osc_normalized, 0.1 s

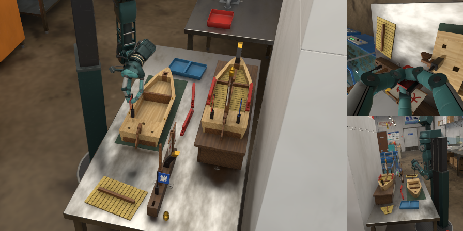R 29 -351 228, -23 -59 -77, 71 44 -55, 0, tips 0 -6 151, 5 3 151, -8 5 152. Base. Camera -146 -1732 1294, 20 74 -64, 97 -23 2

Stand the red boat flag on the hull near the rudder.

[-0.035, -0.007, -0.007, 0.001, -0.005, -0.029, 0.47, 0.000, 0.000, 0.000, 0.000, 0.000, 0.000, 0.000, 0.000, 0.000, 0.000, 0.000, 0.000]
